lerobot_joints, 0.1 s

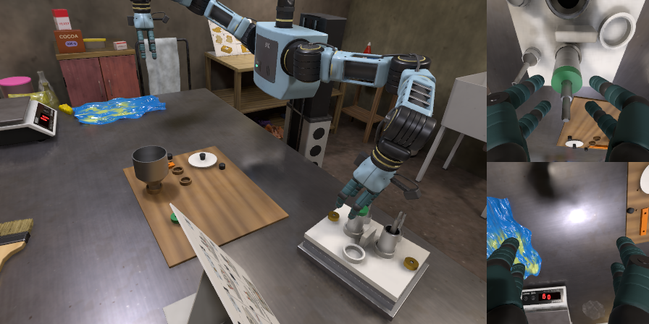R joints 124 30 -107 74 -63 98 132, 525 -169 334, 0 0 -100, 0 100 0, 112, tips 19 -66 131, 19 66 131, -19 66 131, -19 -66 131. L joints 83 130 -90 90 -72 90 -19, 148 632 145, 9 -24 -97, 92 39 -1, 52, tips 18 33 131, 19 -36 131, -19 -30 131, -19 31 131. Torso joints 678. Base. Camera 587 1038 578, -31 -79 -53, -94 34 4
{"right_j1.pos": 123.6, "right_j2.pos": 30.0, "right_j3.pos": -107.4, "right_j4.pos": 73.9, "right_j5.pos": -62.5, "right_j6.pos": 98.4, "right_j7.pos": 131.5, "right_grip.pos": 100, "right_thumb_x.pos": 18.6, "right_thumb_y.pos": -65.9, "right_thumb_z.pos": 131.2, "right_index_x.pos": 18.6, "right_index_y.pos": 65.7, "right_index_z.pos": 131.2, "right_middle_x.pos": -18.6, "right_middle_y.pos": 65.7, "right_middle_z.pos": 131.2, "right_ring_x.pos": -18.6, "right_ring_y.pos": -65.7, "right_ring_z.pos": 131.2, "left_j1.pos": 83.3, "left_j2.pos": 130.2, "left_j3.pos": -90.0, "left_j4.pos": 89.6, "left_j5.pos": -71.9, "left_j6.pos": 89.9, "left_j7.pos": -18.6, "left_grip.pos": 47, "left_thumb_x.pos": 18.3, "left_thumb_y.pos": 32.9, "left_thumb_z.pos": 130.6, "left_index_x.pos": 18.6, "left_index_y.pos": -35.7, "left_index_z.pos": 131.2, "left_middle_x.pos": -18.6, "left_middle_y.pos": -30.2, "left_middle_z.pos": 130.9, "left_ring_x.pos": -18.6, "left_ring_y.pos": 30.8, "left_ring_z.pos": 131.0, "t1.pos": 677.9, "forward.pos": 0.0, "left.pos": 0.0, "turn_left.pos": 0.0}

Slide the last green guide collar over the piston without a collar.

{"right_j1.pos": 123.6, "right_j2.pos": 30.0, "right_j3.pos": -107.4, "right_j4.pos": 73.9, "right_j5.pos": -62.5, "right_j6.pos": 98.4, "right_j7.pos": 131.5, "right_grip.pos": 100, "right_thumb_x.pos": 18.6, "right_thumb_y.pos": -65.8, "right_thumb_z.pos": 131.2, "right_index_x.pos": 18.6, "right_index_y.pos": 65.7, "right_index_z.pos": 131.2, "right_middle_x.pos": -18.6, "right_middle_y.pos": 65.7, "right_middle_z.pos": 131.2, "right_ring_x.pos": -18.6, "right_ring_y.pos": -65.7, "right_ring_z.pos": 131.2, "left_j1.pos": 82.7, "left_j2.pos": 130.4, "left_j3.pos": -88.0, "left_j4.pos": 90.0, "left_j5.pos": -71.5, "left_j6.pos": 91.3, "left_j7.pos": -18.0, "left_grip.pos": 43, "left_thumb_x.pos": 18.3, "left_thumb_y.pos": 31.9, "left_thumb_z.pos": 130.6, "left_index_x.pos": 18.6, "left_index_y.pos": -32.5, "left_index_z.pos": 131.2, "left_middle_x.pos": -18.6, "left_middle_y.pos": -31.5, "left_middle_z.pos": 130.6, "left_ring_x.pos": -18.6, "left_ring_y.pos": 32.3, "left_ring_z.pos": 130.8, "t1.pos": 677.9, "forward.pos": 0.0, "left.pos": 0.0, "turn_left.pos": 0.0}
